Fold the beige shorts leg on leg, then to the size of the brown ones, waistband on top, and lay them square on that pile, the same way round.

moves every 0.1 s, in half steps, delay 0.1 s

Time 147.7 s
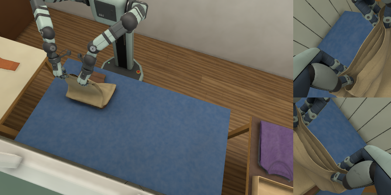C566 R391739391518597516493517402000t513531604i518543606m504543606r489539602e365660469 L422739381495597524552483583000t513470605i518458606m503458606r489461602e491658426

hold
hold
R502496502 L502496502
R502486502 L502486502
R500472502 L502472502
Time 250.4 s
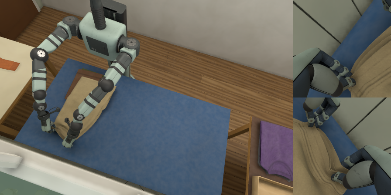C566 R371785317515599505493506400000t512532604i518543606m503543606r489539602e363707405 L399788295489599506553500585000t515475604i518462604m504464604r490462603e460718366

L502510509
hold
hold
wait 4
R501492504 L504498513
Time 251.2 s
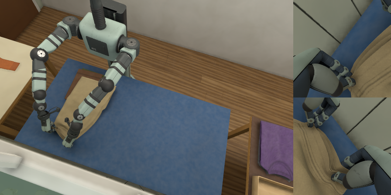C566 R371785317515599505493506400000t512532604i518543606m503543606r489539602e363707405 L399788296489599507553500585000t515475604i518462604m504464604r490462603e460717366

R501484504 L505486517502502498500
R501476506502500500500 L506474522504500499500
R504474509 L508464524504500499500
R504468511502500498500 L509458526504500499500
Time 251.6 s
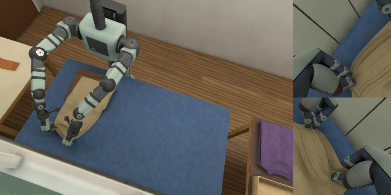C566 R371782317515599506493507401000t512532604i518543606m503543606r489539602e363705405 L399785299490599509553498585000t515475604i518462604m504464604r490462603e463713364

R503468515502500498500 L510458531506500499500
R505468515 L510458533506500499500
R507470518502500500500 L510460533507502497500
R504468519504500501500 L510462533507502497500
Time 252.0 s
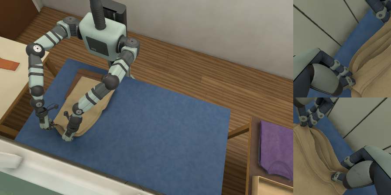C566 R372775320515599507493508401000t512532604i518543606m503543606r489539602e361700407 L401777304491599513553494585000t515475604i518462604m504464604r490462603e468703363

R504470519 L510466533
R506474520502500498500 L510470533504500499500
R507478518 L509474528504500499500
R504486511 L505484517
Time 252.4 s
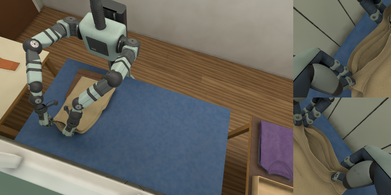C566 R373770324516598509493510401000t512532604i518543606m503543606r489539602e360694409 L403770311492598516553490584000t515475604i518462604m504464604r490462603e473695363

hold
R500500502
R500500502
hold
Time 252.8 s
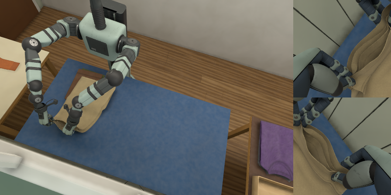C566 R373769324516598509493511401000t512532604i518543606m503543606r489539602e359693410 L403769312493598517553490584000t515475604i518462604m504464604r490462603e474693363

hold
L503498505
hold
L504498503
hold
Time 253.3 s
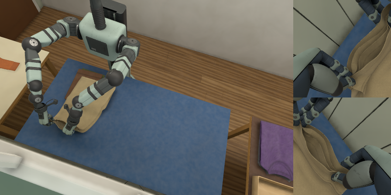C566 R373769324516598509493511401000t512532604i518543606m503543606r489539602e359693410 L404769312493598517553490584000t515475604i518462604m504464604r490462603e474693363

hold
L502498502
R501492506 L503492507502500498500
R502484511504500499500 L504482511504500499500
R503474517506500499500 L507472518506500499500
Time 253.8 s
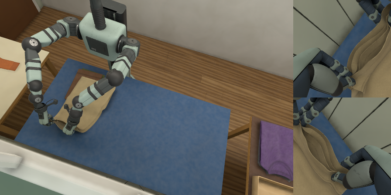C566 R373769324516598509493511401000t512532604i518543606m503543606r489539602e359692410 L404768312493598517553489584000t515475604i518462604m504464604r490462603e475692363

R504468519506500499500 L510468522507500497500
R506466524507500497500 L510464524507500497500
R505466525509500498500 L509464526509500498500
R503466525509500498500 L509464528509500498500
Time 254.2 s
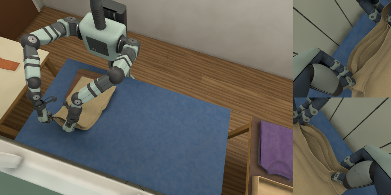C566 R374763328517597514493515401000t512532604i518543606m503543606r489539602e359688412 L406762316494597522553484583000t515475604i518462604m504464604r490462603e476688364

R505464527511500498500 L511462529509500496500
R506464530511500496500 L512462531511500496500
R508466532509500496500 L512462533511500496500
R506468532509500498500 L512466533509500498500
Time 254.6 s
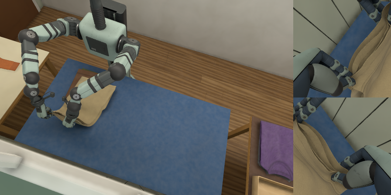C566 R375756333519596521493523403000t512532604i518543606m503543606r489539602e359682415 L408754322497596529552477582000t515475604i518462604m504464604r490462603e478682366

R506470532509498498500e499486506 L512470533509500498500
R506472530511500498500e497490506 L512472531509500498500e506490503
R504474529509500498500 L511474529509500498500
R505480527509500498500 L511478527509500498500
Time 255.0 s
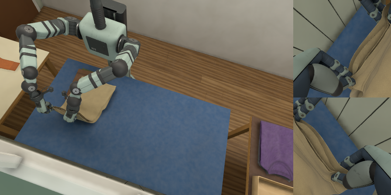C566 R377749340522594527494529404000t512532604i518543606m503543606r489539602e357678418 L410748329498594535552471581000t515475604i518462604m504464604r490462603e481677368

R505482525506500499500 L510480524507500497500
R504486519504500499500 L506486520505500497500
R502492511 L504492511
hold
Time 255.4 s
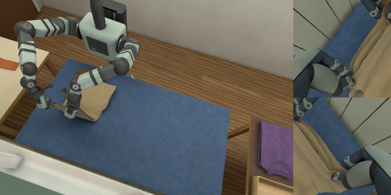C566 R378746345523592531495533406000t512532604i518543606m503543606r489539602e357676420 L412744333500592539551466579000t515474604i518462604m504464604r490462603e483675369

hold
hold
hold
hold
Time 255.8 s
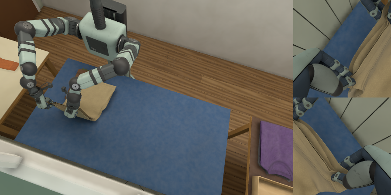C566 R378746345523592532495534406000t512532604i518543606m503543606r489539602e357676420 L412744334500592539551466579000t515474604i518462604m504464604r490462603e483675369

hold
hold
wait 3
B496498501
B486495503
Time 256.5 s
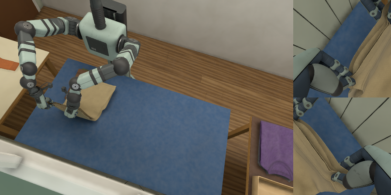C566 R378746345523592532495534406000t512532604i518543606m503543606r489539602e357676420 L412744334500592539551466579000t515474604i518462604m504464604r490462603e483675369

B473490507
B461485510
B451482512
B444479513
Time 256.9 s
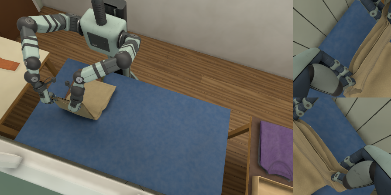C566 R381746356522592532497534406000t512532604i518543606m503543606r489539602e358675430 L415744346499592539549466580000t515474604i518462604m504464604r490462603e485674380

B441478514
B442477515
B444478514
B450481512
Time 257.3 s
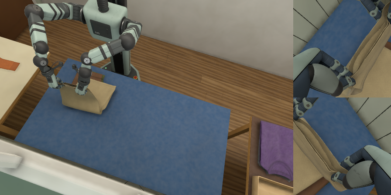C566 R386745381521592533501533406000t512532604i518543606m503543606r489539602e360676452 L421743372498592539546466582000t515474604i518462604m504464604r490462603e489675408

B458484510
B469488508
B480493505
hold
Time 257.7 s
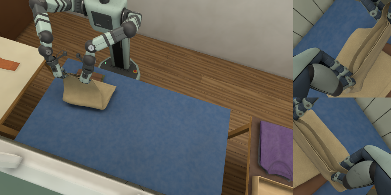C566 R388745397520592533503533406000t512532604i518543606m503543606r489539602e361676468 L423743389497592539543466584000t515474604i518462604m504464604r490462603e490675429

hold
hold
hold
hold
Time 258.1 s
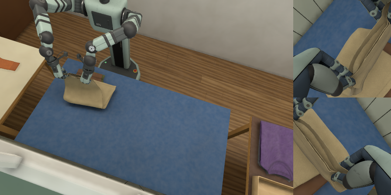C566 R389746396520592534503534406000t512532604i518543606m503543606r489539602e361676470 L424744388497592540543466583000t515474604i518462604m504464604r490462603e491675431

hold
hold
hold
hold
